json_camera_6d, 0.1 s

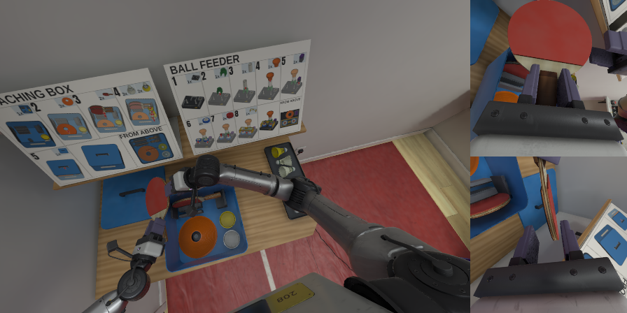R -212 117 598, -75 43 50, -60 -13 -79, 36. L -276 239 607, 5 -73 69, 74 -43 -51, 29. Base. Head -21 67. Camera 1744, 0 -40 -92
{"right": {"position": [-0.212, 0.117, 0.598], "rotation": [0.276, 0.893, -0.355, -0.603, -0.127, -0.788], "gripper": 0.036}, "left": {"position": [-0.276, 0.239, 0.607], "rotation": [-0.670, -0.533, -0.517, 0.741, -0.435, -0.512], "gripper": 0.029}, "base": [0.000, 0.000, 0.000], "head": [-0.359, 1.162]}

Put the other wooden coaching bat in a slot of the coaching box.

{"right": {"position": [-0.228, 0.125, 0.605], "rotation": [0.298, 0.896, -0.328, -0.589, -0.098, -0.802], "gripper": 0.036}, "left": {"position": [-0.276, 0.239, 0.607], "rotation": [-0.670, -0.531, -0.519, 0.741, -0.433, -0.513], "gripper": 0.012}, "base": [0.000, 0.000, 0.000], "head": [-0.359, 1.162]}
